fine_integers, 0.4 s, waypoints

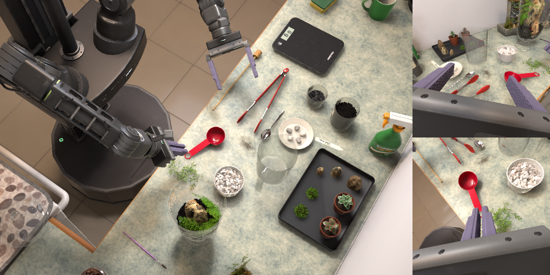R 556 -129 1015, 28 51 -81, 86 -51 -2, 6. L 575 153 1058, 75 -55 -37, -65 -71 -27, 110. Camera 959 -575 2375, -24 35 -91, 83 56 -1
55631,-12942,101512,-23666,-13392,-7390,635,57532,15323,105783,21968,-11028,16360,11000

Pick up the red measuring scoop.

56413,-8469,94047,-21374,-14443,-8548,3800,57590,15299,105747,21965,-11018,16367,11000
